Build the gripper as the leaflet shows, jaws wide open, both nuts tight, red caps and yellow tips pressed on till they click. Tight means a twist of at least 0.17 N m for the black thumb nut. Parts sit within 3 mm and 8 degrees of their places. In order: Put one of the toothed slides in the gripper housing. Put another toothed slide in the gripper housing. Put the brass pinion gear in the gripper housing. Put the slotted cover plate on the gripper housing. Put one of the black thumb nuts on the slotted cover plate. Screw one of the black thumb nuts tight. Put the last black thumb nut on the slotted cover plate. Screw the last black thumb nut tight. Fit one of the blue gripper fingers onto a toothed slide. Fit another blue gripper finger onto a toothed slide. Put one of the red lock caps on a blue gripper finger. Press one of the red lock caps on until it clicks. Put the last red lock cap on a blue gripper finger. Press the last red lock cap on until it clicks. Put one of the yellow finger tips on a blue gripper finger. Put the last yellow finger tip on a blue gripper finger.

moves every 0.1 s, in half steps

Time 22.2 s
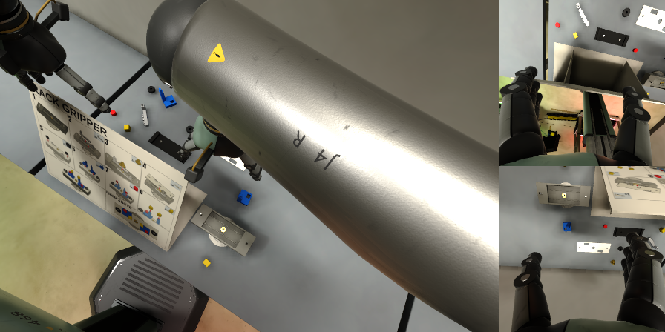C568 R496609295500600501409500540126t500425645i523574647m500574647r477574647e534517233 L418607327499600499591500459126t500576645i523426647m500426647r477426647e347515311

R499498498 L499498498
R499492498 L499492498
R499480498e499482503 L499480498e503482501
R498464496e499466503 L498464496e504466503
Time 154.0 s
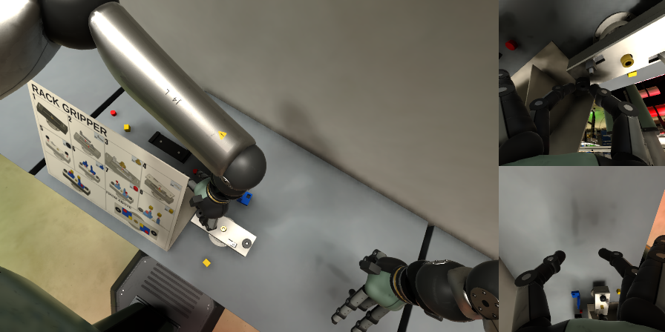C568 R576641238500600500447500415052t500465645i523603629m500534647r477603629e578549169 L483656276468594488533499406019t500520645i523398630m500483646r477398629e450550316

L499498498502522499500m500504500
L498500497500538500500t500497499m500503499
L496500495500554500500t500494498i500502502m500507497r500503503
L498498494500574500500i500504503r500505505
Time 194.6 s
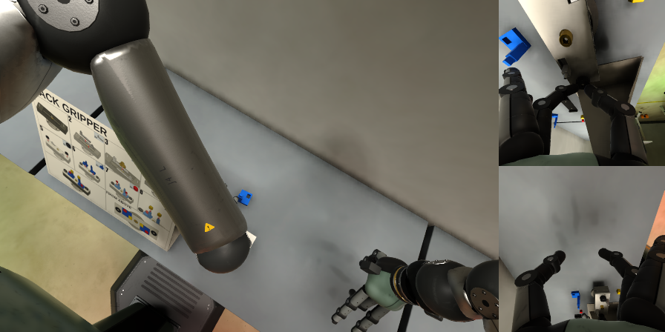C568 R576641238500600500447500415052t500465645i523603629m500534647r477603629e578549169 L483656275478594527423500437008t500513643i523406637m500487645r477411639e465536295

L498492501499448498500t500507502m500494501r500485489
L499498506499420498500i500491492m500494501
L500500507499402498500r500495496
L499502508500396500500i500493494m500499500
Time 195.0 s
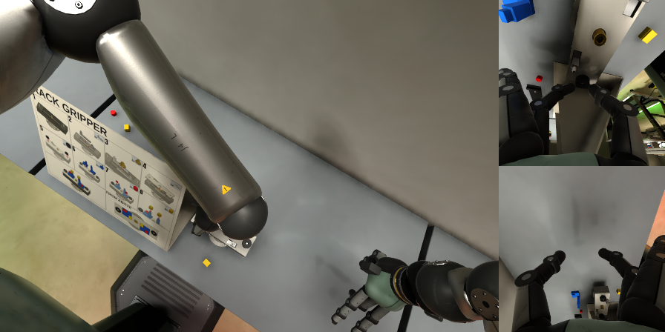C568 R576641238500600500447500415052t500465645i523603629m500534647r477603629e578549169 L483655275468594512465500406019t500519645i523402633m500482646r477398630e460541303

L496504508500396500500i500496496
L494506505499412498500i500496496
L494506502499434498500i500499499
L496504501500462500500
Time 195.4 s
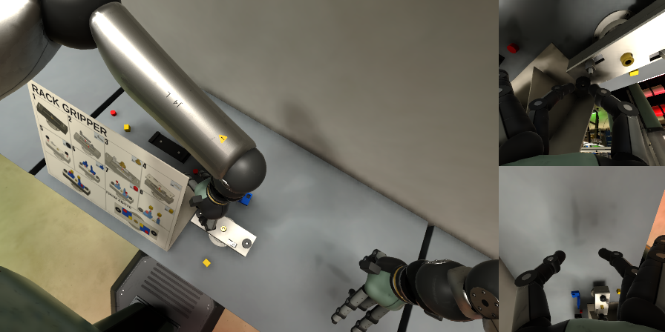C568 R576641238500600500447500415052t500465645i523603629m500534647r477603629e578549169 L483656276468594489530500405020t500520645i523397629m500482646r477398629e451549315

hold
hold
L499500498502502499500m500501500
L497500500502504499500m500505500
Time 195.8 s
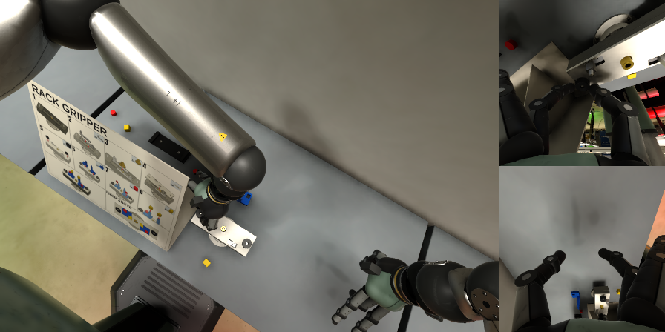C568 R576641238500600500447500415052t500465645i523603629m500534647r477603629e578549168 L483657276468594488535500406020t500520645i523397629m500482647r477398629e450550316

L496498501500506500500
L497498500500508500500t500498500m500501500
L498500497500514500500t500493498i500502502m500507497r500502502
L498500497500522500500i500504503r500504503
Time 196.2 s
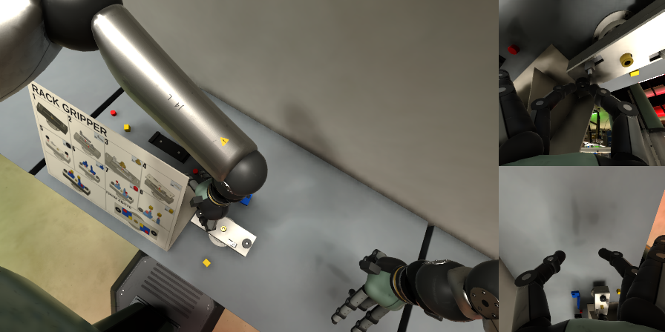C568 R576641238500600500447500415052t500465645i523603629m500534647r477603629e578549169 L483657276467594490529500404018t500520645i523398629m500484647r477398629e452549314

L498498497500536500500t500493498m500508497r500505504
L498498497500552500500i500503502r500504503
L499500496501572502500i500503502r500502502
L498502494501590502500t500495498m500506498r500502502
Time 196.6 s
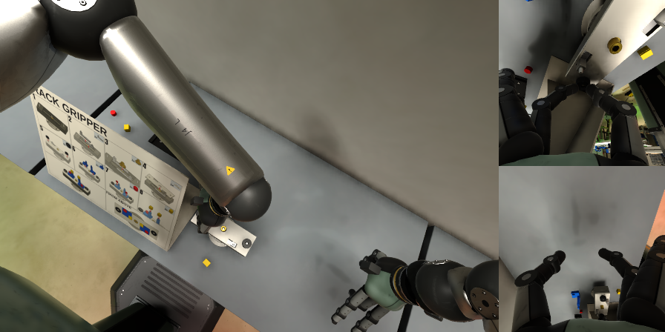C568 R576641238500600500447500415052t500465645i523603629m500534647r477603629e578549169 L483656276466594503491500400010t500516644i523402633m500488645r477403633e458544307

L497502492500598500500i500503502m500507498r500502502
L497502492500596500500t500495498i500503502m500508497r500503502
L497502492500582500500t500495499i500502502m500509497
L496502495500562500500i500502502m500510496r500502501
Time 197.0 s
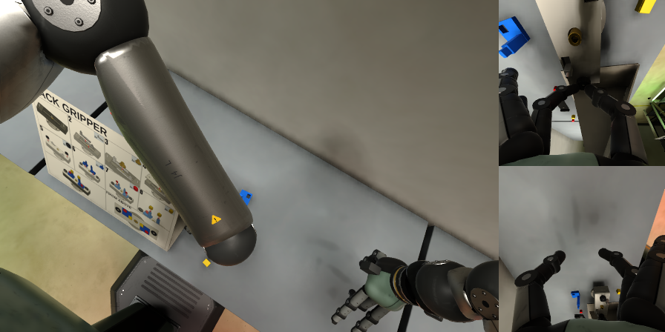C568 R576641238500600500447500415052t500465645i523603629m500534647r477603629e578549169 L483656275476594526426500432007t500513643i523405635m500488645r477406636e464538297

L496502495500534500500t500494498i500503502m500511495r500502502
Lt500493498i500503502m500513495r500503502
L499502498t500492497i500503502m500514494
Lm500515493r500501500
Lt500491496i500502501m500515493r500501500
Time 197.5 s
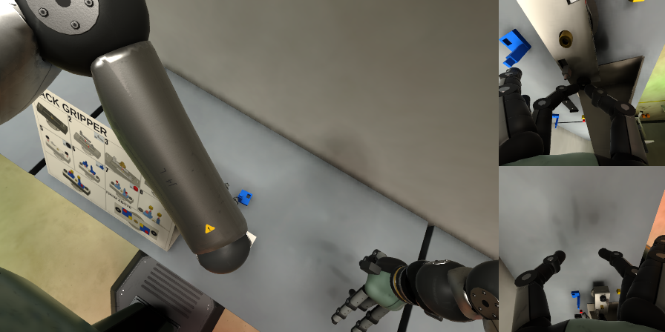C568 R576641238500600500447500415052t500465645i523603629m500534647r477603629e578549169 L483656275478594528420500439007t500513643i523409638m500489645r477409638e465536295

L498498497t500495498i500498499m500510496r500497498
L499494498499496498500t500501500i500492494m500501499r500492495
L499492498499476498500t500506501i500490492m500494501r500490493
L498492501499448498500t500507502i500491493m500492502r500492493
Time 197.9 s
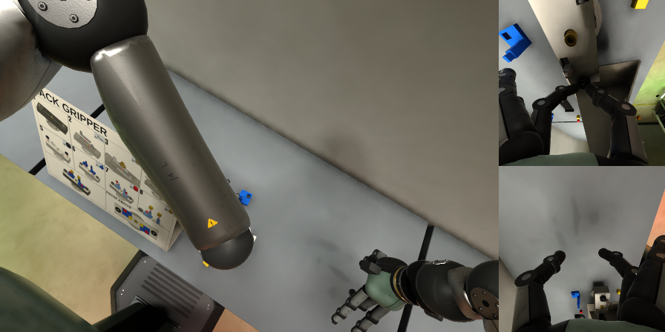C568 R576641238500600500447500415052t500465645i523603629m500534647r477603629e578549169 L483655275476594524429500430011t500516644i523402633m500486645r477400632e464536296

L498498504499422498500m500493502
L498500507499404498500t500503501i500497498
L496502508499394498500i500499499m500499500r500498498
L496504508499396498500r500498498
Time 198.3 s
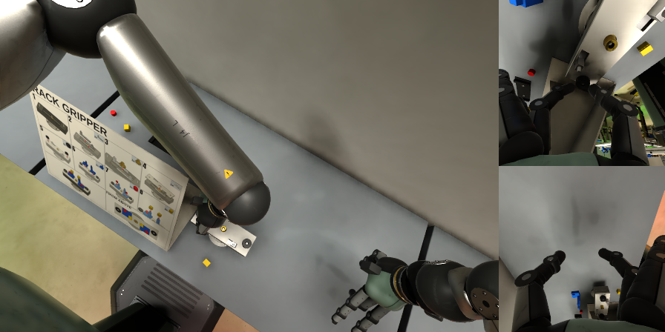C568 R576641238500600500447500415052t500465645i523603629m500534647r477603629e578549169 L483656276467594502494500400020t500520645i523398629m500482647r477402633e458543307

L495506506500412500500
L494506502500434500500
L497504500500464500500r500498498
hold
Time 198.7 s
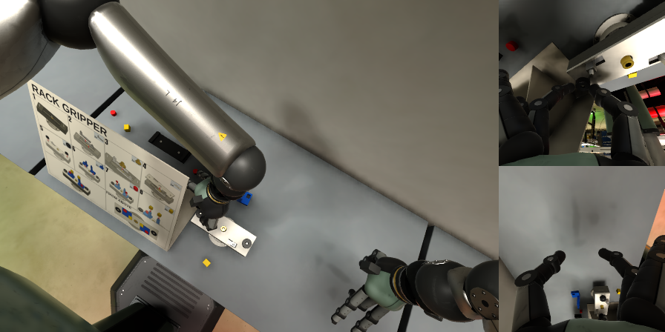C568 R576641238500600500447500415052t500465645i523603629m500534647r477603629e578549168 L483657276468594488534500406021t500520645i523398629m500482647r477403634e450549315

L497500500
hold
Lt500499500m500502500r500493494
Lm500505500
